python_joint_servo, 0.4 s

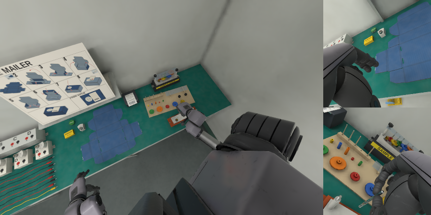R joints -39 5 125 -18 -50 34, 272 -329 960, 6 -3 -100, 92 -39 7, 0, tips 15 37 108, 21 52 109, 5 45 63, -12 42 56, -28 40 51. L joints -20 24 124 14 -66 14, 381 347 1005, 0 0 -100, -100 0 0, 96, tips 15 12 123, 26 -105 124, 5 -106 125, -16 -106 122, -40 -102 103. Torso joints 640. Base. Camera 197 -42 1727, 24 -27 -93, -74 -67 0
right.servo_j([-0.680, 0.086, 2.181, -0.312, -0.873, 0.600])
right.gripper.move(0.000)
right.move_thumb(0.015, 0.037, 0.108)
right.move_index(0.021, 0.052, 0.109)
right.move_middle(0.005, 0.045, 0.063)
right.move_ring(-0.012, 0.042, 0.056)
right.move_little(-0.028, 0.040, 0.051)
left.servo_j([-0.345, 0.412, 2.164, 0.244, -1.145, 0.248])
left.gripper.move(0.096)
left.move_thumb(0.015, 0.012, 0.123)
left.move_index(0.026, -0.105, 0.124)
left.move_middle(0.005, -0.106, 0.125)
left.move_ring(-0.016, -0.106, 0.122)
left.move_little(-0.040, -0.102, 0.103)
torso.move(0.640)
base.move(0.000, 0.000, 0.000)

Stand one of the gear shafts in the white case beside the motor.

right.servo_j([-0.678, 0.051, 2.054, -0.412, -0.742, 0.649])
right.move_thumb(0.016, 0.041, 0.106)
right.move_index(0.021, 0.048, 0.106)
right.move_middle(0.005, 0.045, 0.062)
right.move_little(-0.027, 0.040, 0.051)
